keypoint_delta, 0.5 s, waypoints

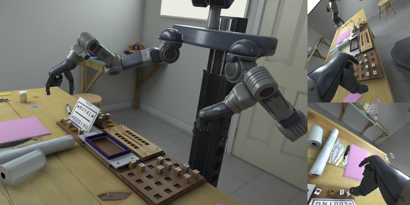R -358 338 1036, 0 100 0, -90 0 -43, 50, tips 15 2 124, 16 91 125, 7 43 74, -10 40 66, -21 39 60. L 208 345 738, 0 100 0, 86 0 -51, 51, tips 15 -1 124, 16 -91 125, 6 -44 74, -10 -40 66, -21 -39 60. Base. Camera 530, 3 32 95, 99 -10 0

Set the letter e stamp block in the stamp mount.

R502521528475500475526500526t500521500i500475500m500500501r499500501l500500500 L500500500472500516528500484t500479500i500525500m500500501r500500501l501501501 B500500500
